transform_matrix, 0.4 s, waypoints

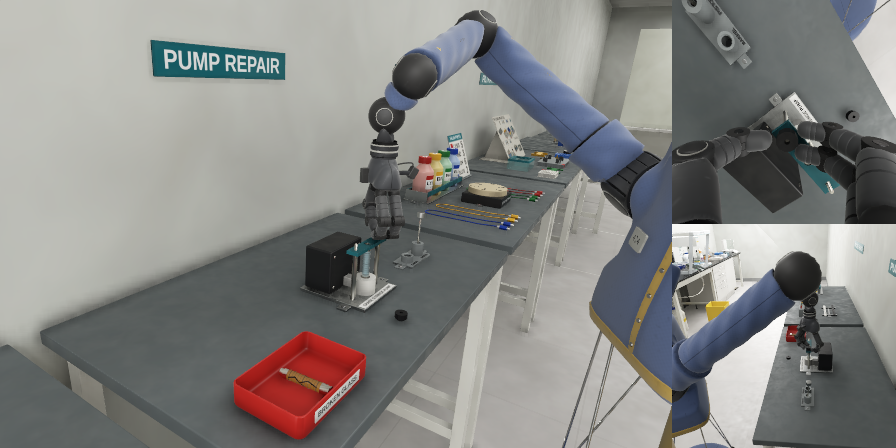R 694 -88 949, 0 0 -100, -35 94 0, 28, tips 0 -26 159, 15 25 160, -15 24 160. Camera 715 891 1289, 7 -95 -31, -99 -9 4
matrix: -0.938 -0.346 -0.002 0.694 -0.346 0.938 0.004 -0.088 0.001 0.004 -1.000 0.949; gripper: 0.028; thumb: 0.000 -0.026 0.159; index: 0.015 0.025 0.160; middle: -0.015 0.024 0.160

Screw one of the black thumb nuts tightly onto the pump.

matrix: -0.408 -0.913 0.004 0.695 -0.913 0.408 0.002 -0.087 -0.004 -0.003 -1.000 0.951; index: 0.015 0.024 0.160; middle: -0.015 0.024 0.161
